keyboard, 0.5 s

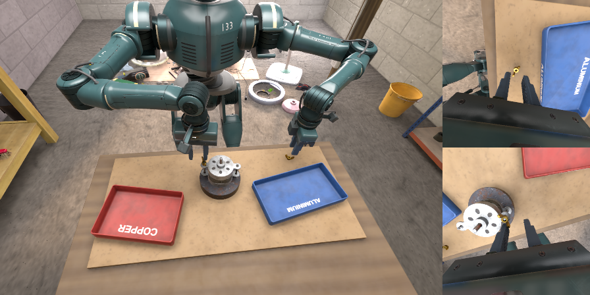R -50 507 387, 0 100 0, -100 0 2, 32. L 276 559 468, -1 100 0, -3 0 -100, 25. Base. Camera 633, 3 77 64, 100 -4 0

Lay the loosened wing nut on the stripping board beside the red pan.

R> a9 s39
